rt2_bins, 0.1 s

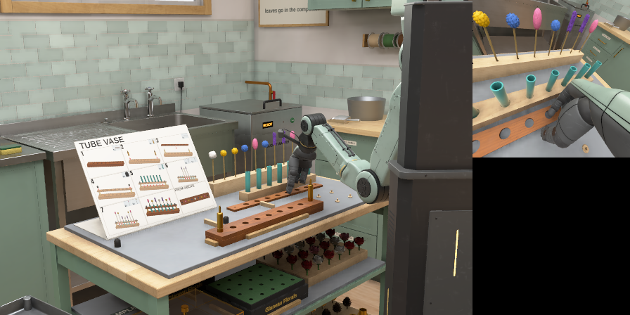R 578 299 40, -21 28 -94, 97 -8 -24, 14, tips 19 31 149, 21 77 150, 7 52 89, -13 49 80. Base. Camera -1382 484 592, 98 0 -22, 0 -100 -1

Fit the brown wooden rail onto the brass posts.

0 136 119 128 128 128 128 218 128 128 128 128 129 128 128 128 128 128 128 128 128 128 128
